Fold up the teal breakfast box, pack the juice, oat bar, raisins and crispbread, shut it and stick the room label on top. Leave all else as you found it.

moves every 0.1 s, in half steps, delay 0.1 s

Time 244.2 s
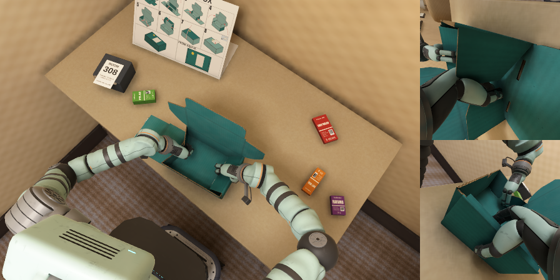C568 R509776324496600503414495552047t513511604i517571605m503571605e556693258 L472779353523577559417484554000t522467604i517458604m504464600e378741314

R507508495
R508508493 Li499514493m501510493
R511506492t500507500i500490500m500493500
R512506490t500507499i500488499m500492499
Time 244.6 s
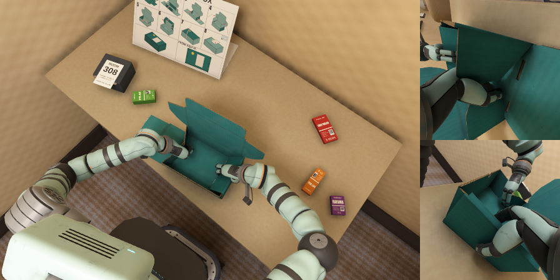C568 R510776323496600503414495551046t513514604i518572605m503573605e557693257 L472779353523577559417484554000t522467604i517458604m504464600e378741314

R512506490t500507499i500487499m500491499
R513508491t500503500i500490500m500492499 Li498513494
R513506491t500499500i500494500m500495500
Rt500497500
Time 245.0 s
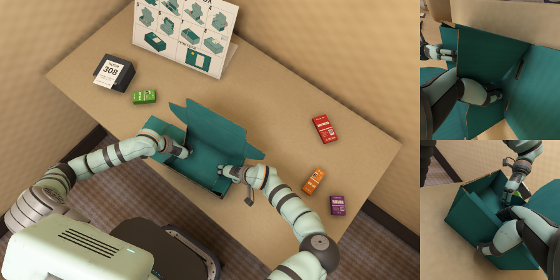C568 R511776323496600503414495551044t512516604i518573605m503573605e558694256 L472779353523578559417484554000t522467604i518458605m504463600e378741314

R507506495t500498500m500495500
Rt501499500i500494500m500496499
hold
Rm500495500
hold
hold
hold
hold
hold
Lt495475488i498514493
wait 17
Li498514492m501510493
hold
hold
hold
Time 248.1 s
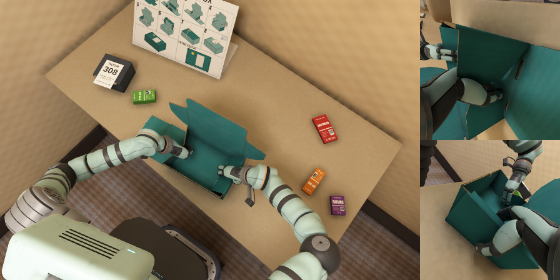C568 R511776322496600503414495552048t513514604i517575605m503575605e558694256 L472779353523578559417484554000t522467604i518458604m504463600e378741314

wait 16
R498502499500500500500 Lt495477489i498513493m501509494
R492500503501500503500t500498500i500494500m500496500 Lt495478490i498512494m501508495
R487496505502500505500t500494500i500498500m500498500 Lt494480491i498511494m501507495
R486490506505500509500t500493500i500501500m500501500 Lt494481492m501506496
R488484505508500515500t500495500 Li498509496m501506497
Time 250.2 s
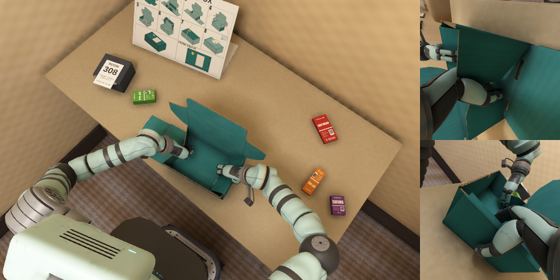C568 R510776323493600504415492552049t513510604i517571605m503572605e557695256 L472779353523578559417484554000t522467604i518458604m504464600e378741314

R493476501511500519500t500498500 Lt493480492i496503499m500504499
R502466496514502521500i500501501 L500502500501502498500i496504498m500503499
R507460495515504523500t500502501 L502502501501504498500t494483493i498509496m501505497
R509468495515504523500t500503501 L504502500501506498500i499511495m500508494
